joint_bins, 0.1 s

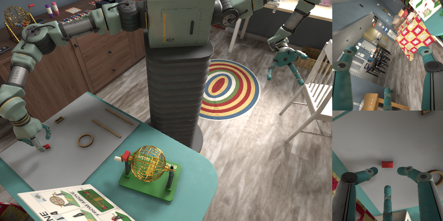R joints 75 77 -97 69 -108 80 60, 401 -639 875, 1 -1 -100, 3 100 -1, 51, tips 0 -34 147, 29 17 146, -29 17 146. L joints -13 119 -72 135 57 98 19, 322 440 1102, 97 -24 -7, -25 -88 -41, 142, tips 0 82 147, 71 -41 147, -71 -41 147. Torso joints 422. Base. Camera 912 -166 1591, -66 9 -74, 12 99 1

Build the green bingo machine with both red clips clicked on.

128 128 128 128 128 128 128 92 128 128 128 128 128 128 128 128 128 128 128 128 128 128 128 128 255 128 128 128 128 128 128 128 128 128 128 128 128 128
